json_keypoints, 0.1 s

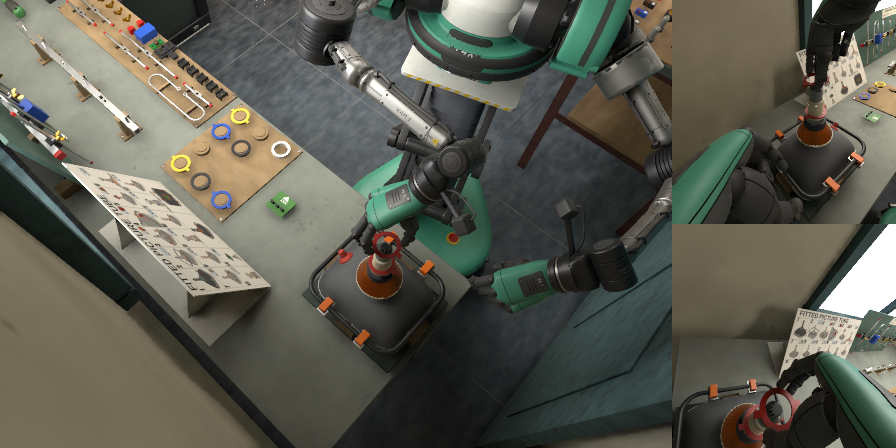R 557 14 318, 10 7 -99, 54 -84 0, 47, tips 15 14 125, 23 76 126, 6 77 125, -9 40 64, -21 39 58. L 512 198 265, -30 -37 -88, -78 62 1, 21, tips 15 -21 125, 15 -72 125, 6 -43 74, -10 -40 66, -21 -39 60. Base. Camera 932 95 1152, -40 -19 -90, -42 91 0
{"right": {"points": [544.1, 5.3, 436.9, 538.5, 41.9, 318.0, 574.6, -14.6, 317.8], "thumb": [15.2, 14.4, 124.6], "index": [23.5, 76.4, 125.8], "middle": [6.0, 76.7, 125.0], "ring": [-9.5, 39.9, 64.1], "little": [-20.9, 39.4, 57.9]}, "left": {"points": [548.4, 242.0, 370.8, 495.9, 210.4, 265.6, 528.4, 184.7, 265.2], "thumb": [15.0, -21.1, 124.7], "index": [15.1, -71.9, 125.1], "middle": [5.9, -43.2, 74.4], "ring": [-9.7, -40.4, 66.1], "little": [-21.4, -38.8, 59.6]}, "base": [0.0, 0.0, 0.000]}

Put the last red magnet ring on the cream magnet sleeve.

{"right": {"points": [540.9, 1.0, 418.5, 538.5, 38.1, 300.2, 573.0, -14.8, 299.7], "thumb": [15.3, 16.2, 124.6], "index": [23.2, 75.1, 125.7], "middle": [6.0, 75.8, 125.1], "ring": [-9.5, 40.0, 64.0], "little": [-21.5, 39.4, 58.5]}, "left": {"points": [548.3, 242.0, 370.8, 495.9, 210.4, 265.6, 528.3, 184.7, 265.2], "thumb": [15.1, -20.8, 124.5], "index": [14.9, -71.9, 125.0], "middle": [5.7, -43.3, 73.8], "ring": [-9.7, -40.5, 66.2], "little": [-21.0, -39.3, 59.3]}, "base": [0.1, 0.2, 0.000]}
